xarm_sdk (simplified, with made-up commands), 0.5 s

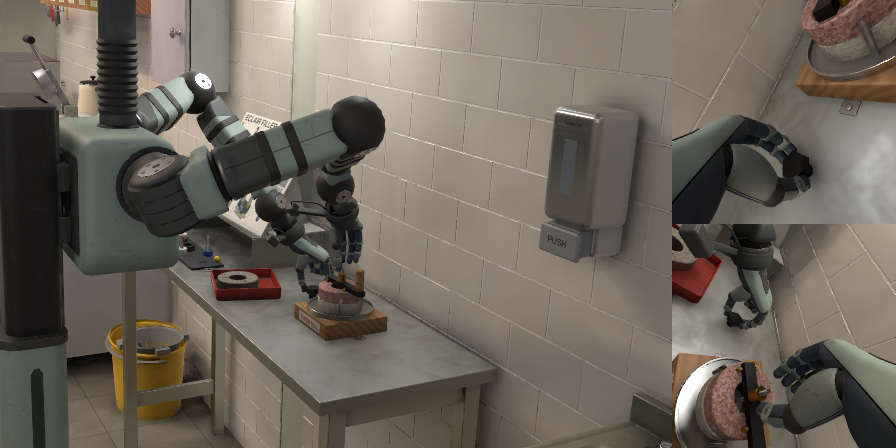R 498 10 884, 4 1 -100, 70 71 3, 30, tips 12 18 104, 18 60 106, 3 61 105, -10 61 102. L 523 173 774, -1 0 -100, -92 40 1, 23, tips 13 -21 104, 20 -57 105, 6 -57 105, -8 -34 53. Base. Camera -336 -1463 1394, 47 85 -25, 88 -47 5
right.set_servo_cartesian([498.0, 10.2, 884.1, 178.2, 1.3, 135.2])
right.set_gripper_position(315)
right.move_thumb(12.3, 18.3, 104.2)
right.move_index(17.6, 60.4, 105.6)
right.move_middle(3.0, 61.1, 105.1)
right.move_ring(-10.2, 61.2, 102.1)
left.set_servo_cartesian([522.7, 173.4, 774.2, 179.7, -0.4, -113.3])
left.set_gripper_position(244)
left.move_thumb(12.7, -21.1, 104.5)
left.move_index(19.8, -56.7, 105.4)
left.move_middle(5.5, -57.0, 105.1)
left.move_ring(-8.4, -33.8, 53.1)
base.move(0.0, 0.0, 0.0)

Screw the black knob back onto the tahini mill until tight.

right.set_servo_cartesian([482.9, -75.7, 914.6, 178.7, 1.0, 139.3])
right.set_gripper_position(317)
right.move_thumb(12.4, 17.8, 104.2)
right.move_index(18.1, 60.5, 105.5)
right.move_middle(3.0, 61.0, 105.1)
right.move_ring(-10.2, 61.6, 102.1)
left.set_servo_cartesian([521.9, 165.7, 825.0, 179.4, -0.1, -109.9])
left.set_gripper_position(85)
left.move_thumb(14.6, -41.9, 98.5)
left.move_index(18.7, -44.7, 102.4)
left.move_middle(4.4, -46.1, 102.1)
left.move_ring(-8.4, -33.8, 49.9)
base.move(0.2, 0.0, 0.0)
